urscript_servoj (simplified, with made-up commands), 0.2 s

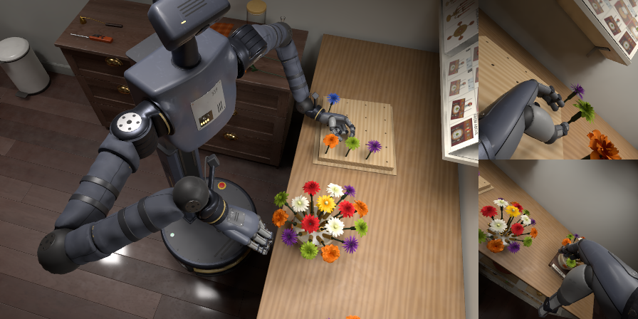R joints 91 70 -67 128 -93 77 -150, 442 -220 1240, 0 -1 -100, 87 49 0, 96, tips 15 -12 123, 21 106 124, 4 106 125, -13 107 122, -28 104 102. L joints -29 60 -25 86 74 49 70, 404 452 900, 82 -56 -13, -57 -82 -3, 28, tips 15 -25 124, 24 -68 125, 7 -68 125, -10 -40 66, -22 -40 59. Torso joints 820. Base. Camera 650 -461 2076, -36 40 -84, 75 66 -1
right: servoj([1.5896, 1.2240, -1.1614, 2.2376, -1.6203, 1.3426, -2.6164])
right: rq_move(0)
right: set_thumb([0.015, -0.012, 0.123])
right: set_index([0.021, 0.106, 0.124])
right: set_middle([0.004, 0.106, 0.125])
right: set_ring([-0.013, 0.107, 0.122])
right: set_little([-0.028, 0.104, 0.102])
left: servoj([-0.4992, 1.0440, -0.4373, 1.5003, 1.2956, 0.8487, 1.2212])
left: rq_move(181)
left: set_thumb([0.015, -0.025, 0.124])
left: set_index([0.024, -0.068, 0.125])
left: set_middle([0.007, -0.068, 0.125])
left: set_ring([-0.010, -0.040, 0.066])
left: set_little([-0.022, -0.040, 0.059])
set_torso([0.820])
set_base([0.000, 0.000, 0.0000])

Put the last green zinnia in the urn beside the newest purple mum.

left: servoj([-0.4354, 1.0038, -0.4404, 1.5023, 1.3003, 0.7912, 1.1709])
left: set_ring([-0.010, -0.041, 0.066])
left: set_little([-0.021, -0.040, 0.059])
